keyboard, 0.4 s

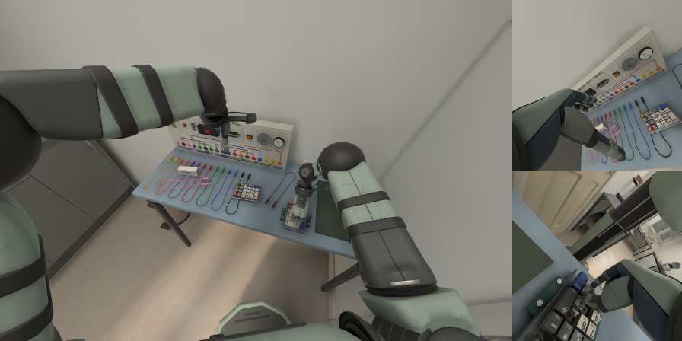R 171 637 323, -1 100 0, -33 0 -95, 5, tips 13 26 105, 13 51 105, 5 37 58, -8 35 51. L -93 324 428, 0 100 0, 13 0 -99, 81, tips 13 10 103, 18 -89 104, 3 -89 105, -11 -90 102. Base. Camera 684, 0 73 68, 100 0 0

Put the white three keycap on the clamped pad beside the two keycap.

R> f1 z2 thumb 0 -4 1 index 0 3 1
